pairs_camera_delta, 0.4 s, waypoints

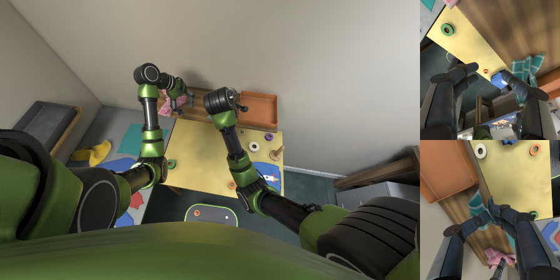R 79 -119 721, 9 27 96, -45 87 -21, 0, tips 0 -7 142, 12 5 144, -12 6 144. L -114 -153 761, 24 53 81, 81 -58 14, 40, tips 0 29 146, 12 -28 147, -12 -28 147. Base. Camera 1045, 0 -46 -89

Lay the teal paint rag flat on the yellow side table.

R: position x=+2 y=+68 z=-57 rotation rx=+5.8 ry=+2.7 rz=-1.4 thumb thumb_x=+0 thumb_y=+16 thumb_z=-9 index index_x=+0 index_y=-11 index_z=-6 middle middle_x=+0 middle_y=-13 middle_z=-6 | L: position x=-22 y=+74 z=-4 rotation rx=-13.2 ry=+4.6 rz=-9.9 grip=+7 thumb thumb_x=+0 thumb_y=+5 thumb_z=+0 index index_x=+0 index_y=-5 index_z=+0 middle middle_x=+0 middle_y=-5 middle_z=+0 | base forward=+0 left=+0 turn_left=+0.0
